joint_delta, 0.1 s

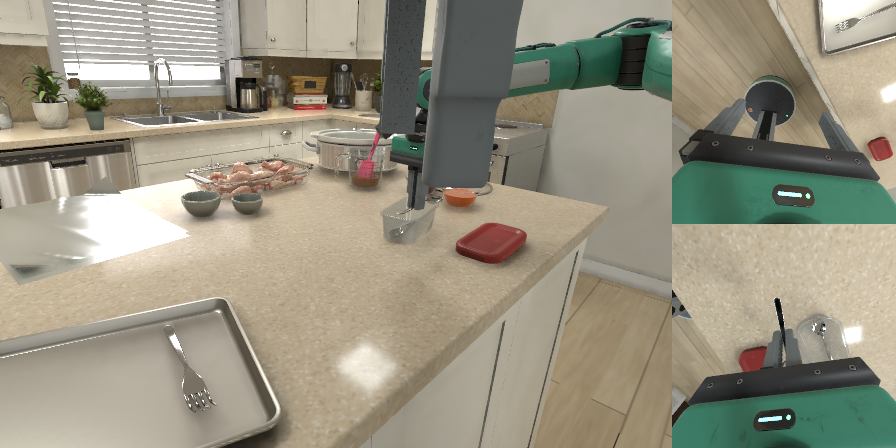R joints 61 106 -70 108 95 -79 -38, 361 -641 108, 1 1 -100, 66 -75 0, 6. L joints 111 9 -84 91 -69 99 -95, 496 -71 325, 0 0 -100, 0 -100 0, 110. Torso joints 683. Camera 540 127 351, -3 -93 -35, -100 2 3

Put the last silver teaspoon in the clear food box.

R493508492436510506342494
